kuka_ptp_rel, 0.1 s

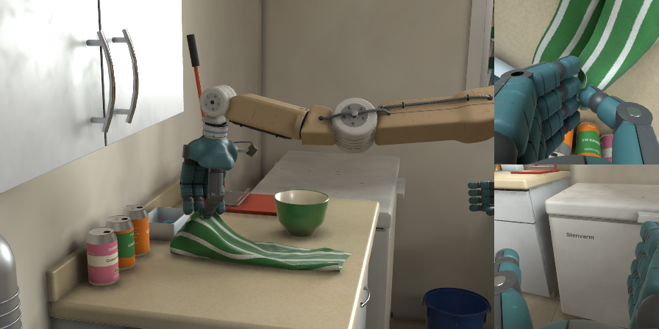R joints 28 35 26 122 -84 -26, 595 -352 850, 52 84 -13, 85 -53 -2, 156, tips 0 -96 181, 43 93 184, 14 93 184, -14 93 184, -43 93 184. L joints 52 65 30 -140 94 133, 517 771 1037, 9 10 -99, -99 15 -7, 0, tips 0 16 181, 43 -6 184, 14 -6 184, -14 -6 184, -43 -6 184. Torso joints 552. Camera -901 1495 1521, 84 -50 -23, -51 -86 0

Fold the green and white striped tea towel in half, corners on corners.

R: PTP_REL {A1 -0.10, A2 0.00, A3 0.23, A4 0.01, A5 0.07, A6 0.09}
L: PTP_REL {A1 -1.17, A2 -0.87, A3 1.82, A4 0.39, A5 -0.11, A6 4.11}
